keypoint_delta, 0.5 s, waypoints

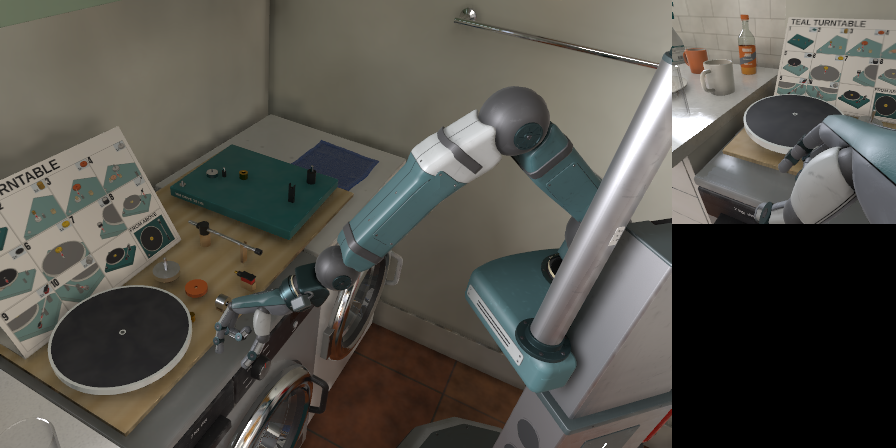R -111 718 554, -30 78 -55, -88 0 47, 24, tips 15 19 124, 15 74 125, 6 44 74. Base. Camera 1678, 6 60 80, 100 -9 0

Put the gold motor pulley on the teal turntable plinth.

R501500494501500501501500501t500500500i500500500m500500500 B514499469
